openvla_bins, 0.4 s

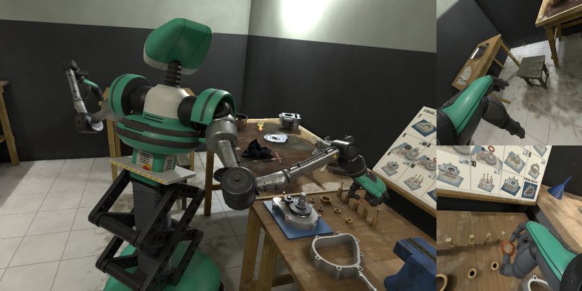R 474 183 878, 3 82 57, 92 19 -33, 19, tips 17 22 107, 17 69 108, 6 44 65, -10 42 58, -21 41 53. L -699 -246 1521, -6 92 39, -50 31 -81, 96, tips 15 12 123, 21 -106 124, 4 -106 125, -13 -107 122, -28 -104 102. Base. Camera 581, 6 -92 -39

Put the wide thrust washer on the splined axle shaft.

49 114 128 132 75 106 12 128 128 128 128 128 128 128 128 128 128 128 128 128 128 128 128 128 128 128 128 128 255 128 128 128 128 128 128 128 128 128 128 128 128 128 128 128 128 128 128
